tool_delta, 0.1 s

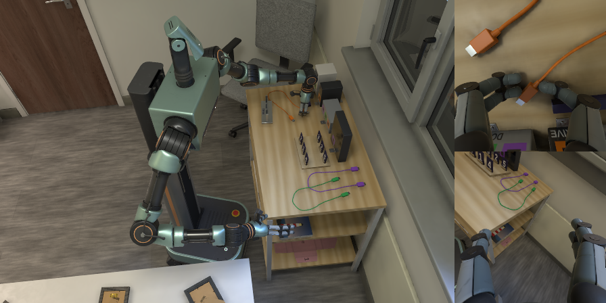R 95 1416 778, 74 49 45, 65 -38 -65, 126, tips 0 -75 146, 12 74 147, -12 74 147. L 293 1557 1537, -10 99 -5, 15 6 99, 25, tips 0 22 129, 12 -20 130, -12 -20 130. Base. Camera 1558, -6 77 63, 100 8 0

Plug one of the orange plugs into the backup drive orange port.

R500500500 L499500499499499501501t500500499i500499500m500500500 B500500500
